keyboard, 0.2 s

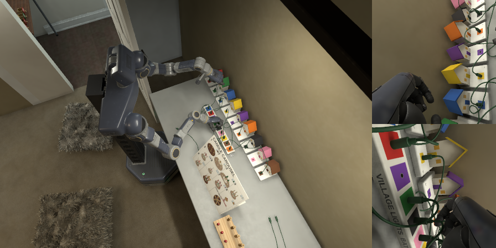R 191 1547 728, 45 74 -50, 81 -11 57, 13, tips 18 27 107, 18 67 108, 6 44 75, -10 40 68, -22 40 58. L 175 1344 986, 15 94 31, -90 0 44, 11, tips 17 -29 106, 17 -66 108, 7 -44 74, -10 -40 66, -22 -39 59. Base. Camera 1607, -3 89 45, 100 3 0

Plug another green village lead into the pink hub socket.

R> a16 r22 w17 x1 middle 0 0 -1 ring 0 0 -1 little 1 -1 2 L> x1
